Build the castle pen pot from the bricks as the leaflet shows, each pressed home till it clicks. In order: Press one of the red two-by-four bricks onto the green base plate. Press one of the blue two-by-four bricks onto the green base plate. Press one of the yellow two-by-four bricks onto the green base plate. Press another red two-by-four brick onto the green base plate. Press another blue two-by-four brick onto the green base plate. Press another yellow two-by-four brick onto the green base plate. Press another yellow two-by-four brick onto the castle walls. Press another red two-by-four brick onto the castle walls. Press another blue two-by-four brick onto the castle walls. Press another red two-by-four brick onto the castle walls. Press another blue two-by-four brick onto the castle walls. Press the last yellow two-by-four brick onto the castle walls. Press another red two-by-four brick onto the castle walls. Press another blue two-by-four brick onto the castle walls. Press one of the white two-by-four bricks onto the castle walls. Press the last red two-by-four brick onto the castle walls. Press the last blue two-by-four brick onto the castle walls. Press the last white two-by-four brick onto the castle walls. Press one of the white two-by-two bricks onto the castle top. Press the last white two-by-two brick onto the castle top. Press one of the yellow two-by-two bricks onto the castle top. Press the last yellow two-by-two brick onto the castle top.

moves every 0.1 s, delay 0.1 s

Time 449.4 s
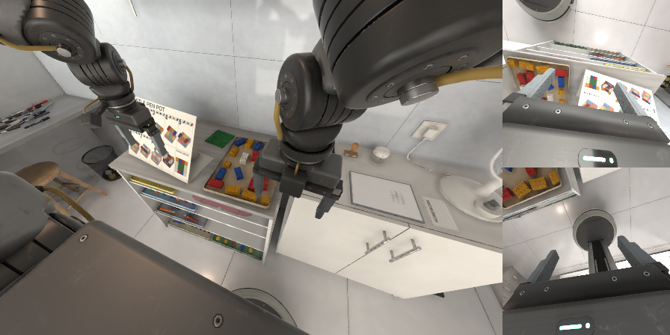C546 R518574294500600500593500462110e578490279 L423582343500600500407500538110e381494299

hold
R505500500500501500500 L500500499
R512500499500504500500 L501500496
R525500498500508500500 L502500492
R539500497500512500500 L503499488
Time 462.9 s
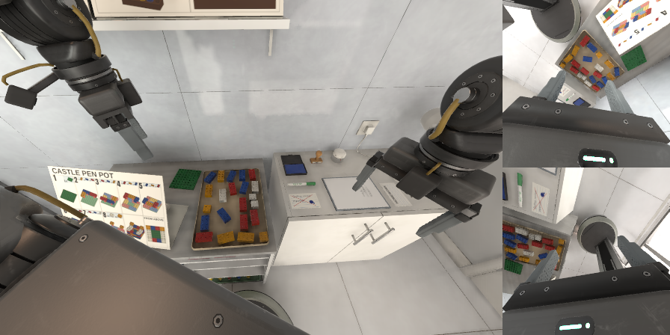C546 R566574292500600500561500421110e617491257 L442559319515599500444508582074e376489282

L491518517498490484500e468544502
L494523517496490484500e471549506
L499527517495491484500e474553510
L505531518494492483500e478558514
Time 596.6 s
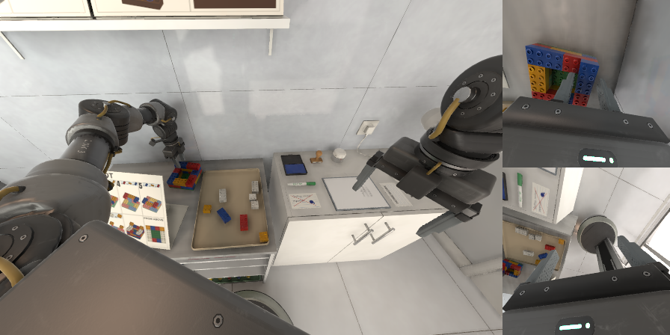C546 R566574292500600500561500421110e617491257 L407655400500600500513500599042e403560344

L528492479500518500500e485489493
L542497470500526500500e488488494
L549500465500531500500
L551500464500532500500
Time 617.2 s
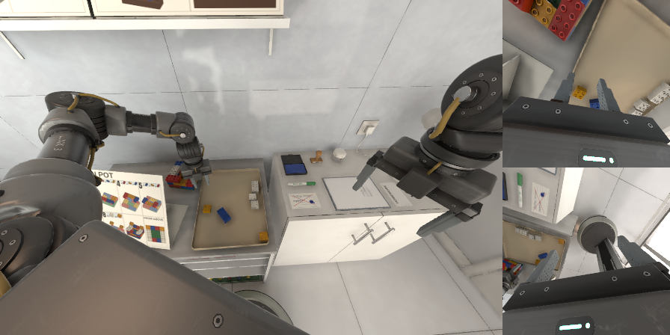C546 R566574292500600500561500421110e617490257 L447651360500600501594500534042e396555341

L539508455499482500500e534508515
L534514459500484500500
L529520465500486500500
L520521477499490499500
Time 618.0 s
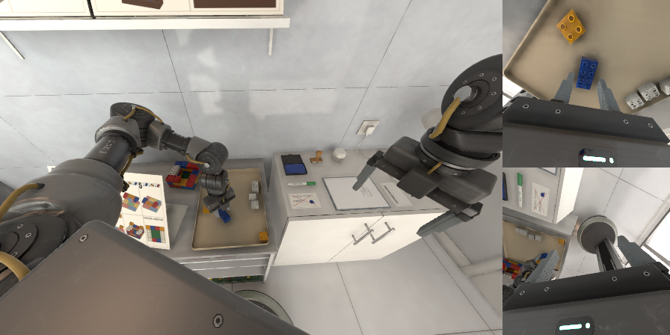C546 R566574292500600500561500421110e617490257 L470662335500600500576500565042e417566349

hold
hold
hold
L500503500
L500507499
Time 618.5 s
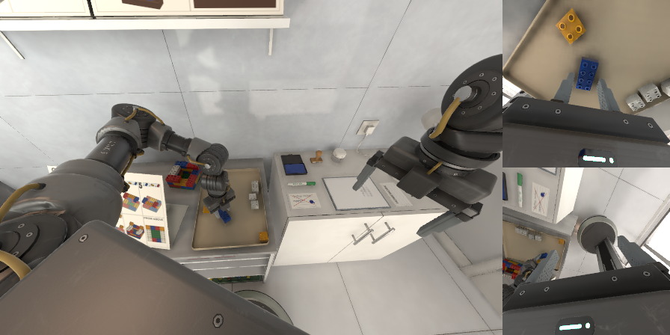C546 R566574292500600500561500421110e617490257 L470662335500600500576500565042e417566349

L500511499500501500500
L500513500
L500511500
L500507500
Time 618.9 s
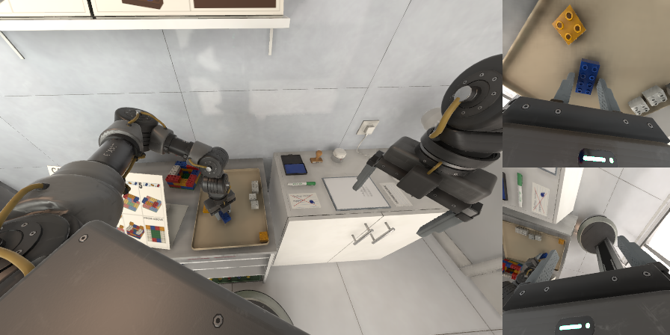C546 R566574292500600500561500421110e617490257 L470667335500600500577500564042e418569348

L500504500
hold
hold
L500499500500500500477
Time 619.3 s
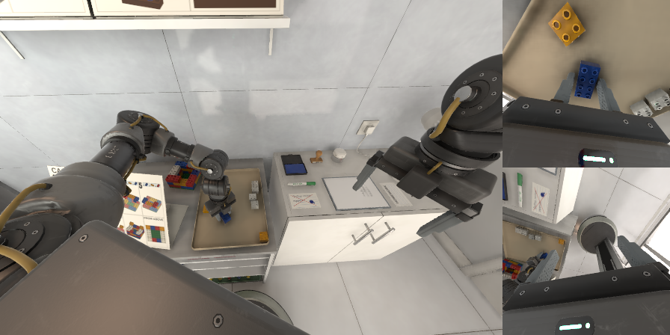C546 R566574292500600500561500421110e617490257 L470669335500600500577500564042e418571348

hold
hold
hold
hold
hold
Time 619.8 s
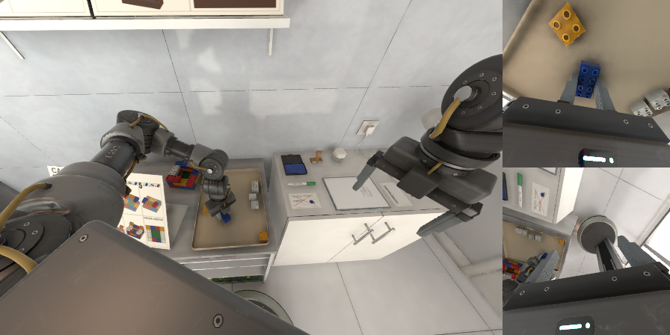C546 R566574292500600500561500421110e617490257 L470669335500600500577500564030e418571348

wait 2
L500491499
L500481499
L500474500
L499471501500499500500e499478502
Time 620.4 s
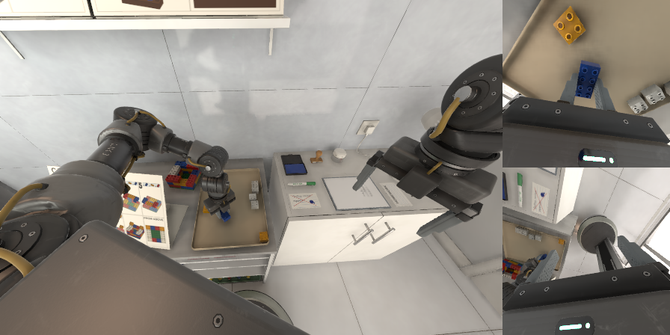C546 R566574292500600500561500421110e617490257 L470663335500600500577500564030e417568348

L496470504500497500500e493475501
L490471511499495500500
L478479523499490500500
L466487533500485500500
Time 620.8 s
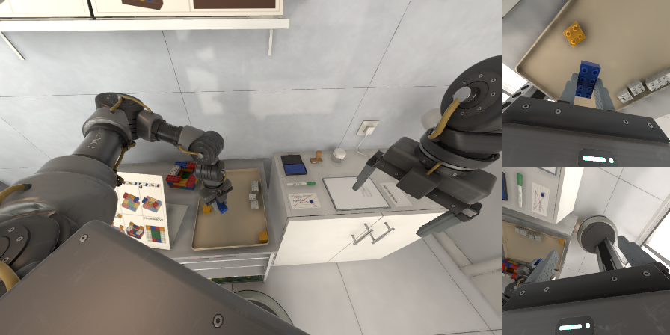C546 R566574292500600500561500421110e616490257 L466651339500600500573500569030e413558349

L460494537500482500500
L458498538500481500500
L457500536500481500500
L455500536501481501500e473495484
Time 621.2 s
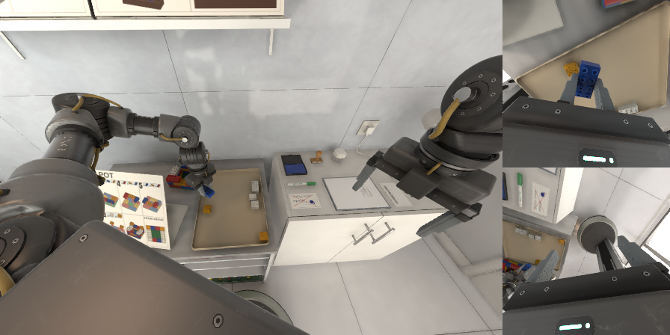C546 R566574292500600500561500421110e617490257 L449649354501600499552500586030e397555341

L454500535501481501500
L454500533500481500500
L458500529500483500500
L464500525501486501500
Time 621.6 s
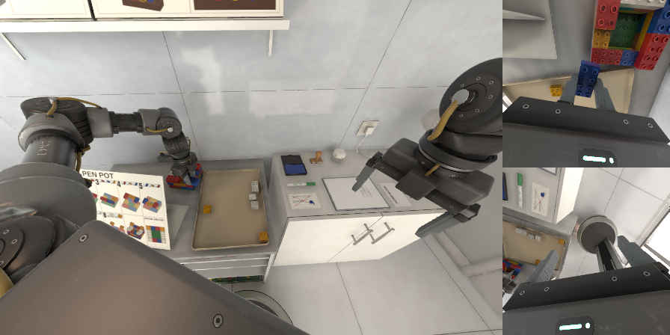C546 R566575292500600500561500421110e617491257 L429649369501600499525500597030e387555335

L476501516501491501500
L488503508501495500500
L496506503500498500500
L499507501
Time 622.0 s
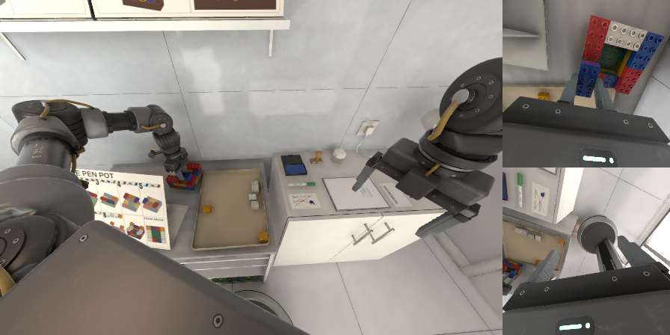C546 R566575292500600500561500421110e617491257 L420650375500600500514500599030e384556333

L501505500
L501503500
hold
hold
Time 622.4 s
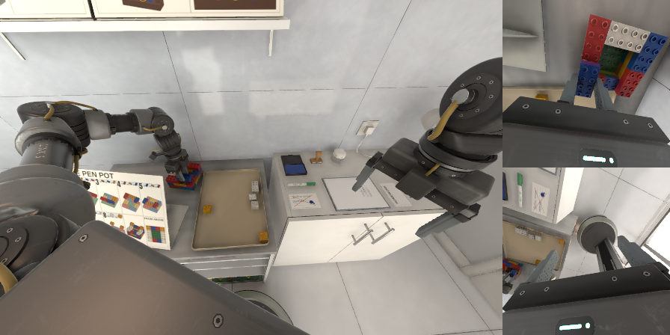C546 R566575292500600500561500421110e617491257 L420652375500600500514500599030e385557333

hold
L501502499
L503505499
L502509500
L500512500
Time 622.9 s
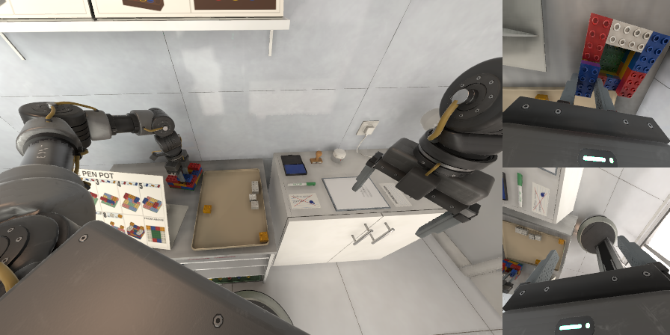C546 R566575292500600500561500421110e617491257 L420653375500600500514500599030e385557333

L499511500
L499509500
L500505500
hold
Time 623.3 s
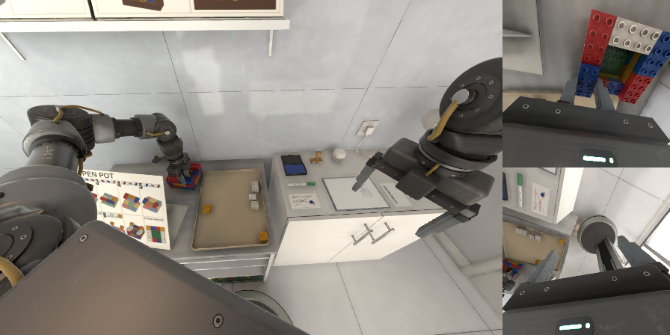C546 R566575292500600500561500421110e617491257 L420658375500600500514500599030e386559334

hold
hold
L500508500
L500513500
L500514500500500500500
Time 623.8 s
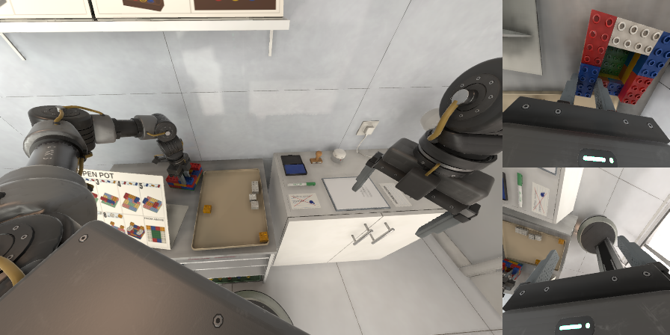C546 R566575292500600500561500421110e617491258 L420658375500600500513500599030e386560334

L500512500
L500507500
L500502500
L500500500
